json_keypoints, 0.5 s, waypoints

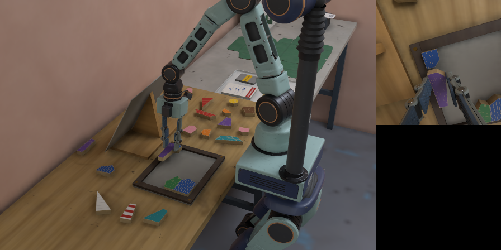R 391 65 66, 0 11 -99, -100 0 0, 32. Base. Camera -345 1352 1086, 39 -75 -54, -89 -46 -1
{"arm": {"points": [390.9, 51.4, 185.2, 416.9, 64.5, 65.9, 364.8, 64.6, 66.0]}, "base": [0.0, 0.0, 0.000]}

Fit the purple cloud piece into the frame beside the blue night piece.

{"arm": {"points": [391.4, 44.2, 172.2, 415.5, 64.1, 53.9, 368.4, 64.6, 53.8]}, "base": [-0.6, -0.3, 0.000]}
